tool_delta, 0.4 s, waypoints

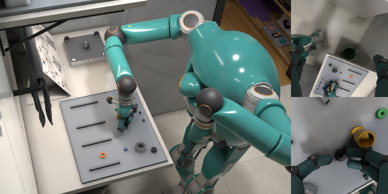R -2 1331 1065, 0 100 1, 34 -1 94, 24, tips 0 -21 130, 12 20 131, -12 20 130. L 222 1030 728, 1 100 0, -76 1 -65, 126, tips 0 75 145, 12 -74 147, -12 -74 147. Base. Camera 1350, 5 74 68, 100 -6 0

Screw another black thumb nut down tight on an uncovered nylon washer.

R500501511500500500499t500500500i500500500m500500500 L500500500 B500500500
